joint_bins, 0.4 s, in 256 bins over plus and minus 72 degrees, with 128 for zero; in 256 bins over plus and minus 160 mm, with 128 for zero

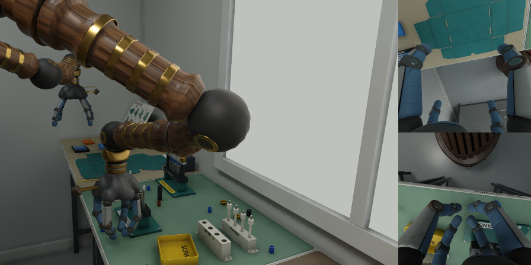R joints 70 64 -130 128 44 -80 54, 398 -225 45, 0 0 -100, 95 32 0, 27, tips 0 -23 179, 23 0 179, 0 23 179, -23 0 179. L joints -12 65 63 63 -55 -100 48, 823 446 240, 0 0 -100, 0 -100 0, 195, tips 0 110 179, 110 0 179, 0 -110 179, -110 0 179. Torso joints 536. Camera -232 -817 520, 87 46 -20, 47 -88 4

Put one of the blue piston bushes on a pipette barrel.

114 117 139 123 129 118 143 35 128 128 128 128 128 128 128 128 128 128 128 128 128 128 128 128 128 128 128 255 128 128 128 128 128 128 128 128 128 128 128 128 128
